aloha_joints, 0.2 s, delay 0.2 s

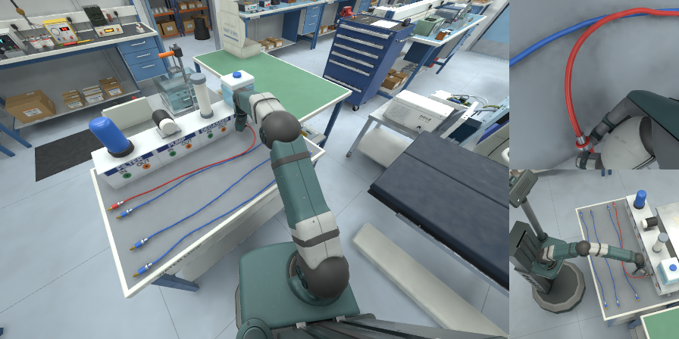R joints -13 51 60 47 -133, 782 126 49, 76 -28 -58, -39 51 -76, 3, tips 15 34 124, 16 60 126, 6 45 63. Torso joints 537. Base. Camera 15 165 632, 61 -7 -79, -11 -99 0
[-0.220, 0.893, 1.045, 0.812, -2.319, 0.03, 0.015, 0.034, 0.124, 0.016, 0.060, 0.126, 0.006, 0.045, 0.063, 0.537, 0.000, 0.000, 0.000]

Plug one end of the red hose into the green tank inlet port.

[-0.224, 0.919, 0.998, 0.833, -2.317, 0.00, 0.020, 0.069, 0.107, 0.023, 0.023, 0.106, 0.006, 0.045, 0.063, 0.537, 0.000, 0.000, 0.000]
